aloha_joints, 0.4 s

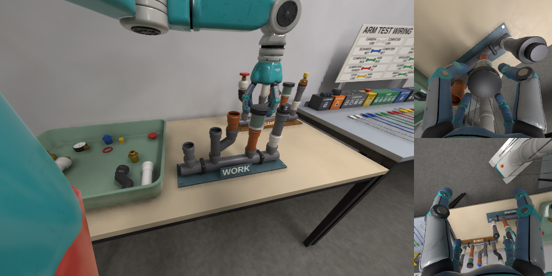R joints 107 40 -78 78 -69 96 151, 487 -100 464, 0 0 -100, 0 100 0, 126, tips 0 -73 123, 72 0 123, 0 72 123, -72 0 123. L joints 73 42 -67 74 82 -88 -161, 551 222 239, 0 0 -100, 90 -44 0, 70, tips 0 43 123, 42 0 123, 0 -41 123, -42 0 123. Torso joints 521. Base. Head 43 33. Camera 142 61 395, 61 57 -55, 68 -73 0
[1.271, 0.733, -1.169, 1.284, 1.433, -1.531, -2.813, 0.56, 0.000, 0.043, 0.123, 0.042, 0.000, 0.123, 0.000, -0.041, 0.123, -0.042, 0.000, 0.123, 1.873, 0.698, -1.369, 1.366, -1.202, 1.668, 2.642, 1.00, 0.000, -0.073, 0.123, 0.072, 0.000, 0.123, 0.000, 0.072, 0.123, -0.072, 0.000, 0.123, 0.521, 0.000, 0.000, 0.000, 0.749, 0.579]

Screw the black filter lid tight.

[1.271, 0.724, -1.163, 1.270, 1.430, -1.537, -2.715, 0.57, 0.000, 0.043, 0.123, 0.043, 0.000, 0.123, 0.000, -0.042, 0.123, -0.043, 0.000, 0.123, 1.873, 0.698, -1.369, 1.366, -1.202, 1.668, 2.642, 1.00, 0.000, -0.073, 0.123, 0.072, 0.000, 0.123, 0.000, 0.072, 0.123, -0.072, 0.000, 0.123, 0.521, 0.000, 0.000, 0.000, 0.749, 0.579]
